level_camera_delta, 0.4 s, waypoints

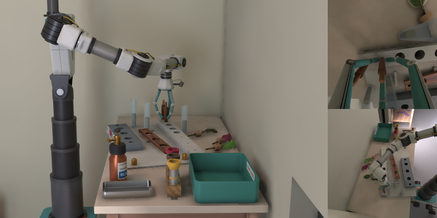R 14 631 2446, 0 100 0, -38 0 -92, 24, tips 0 -19 199, 15 9 200, -16 9 200. Base. Camera 705, 0 24 97, 100 0 0

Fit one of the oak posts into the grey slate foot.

R500505500500500500478t500504500i494495500m507495500 B500500500
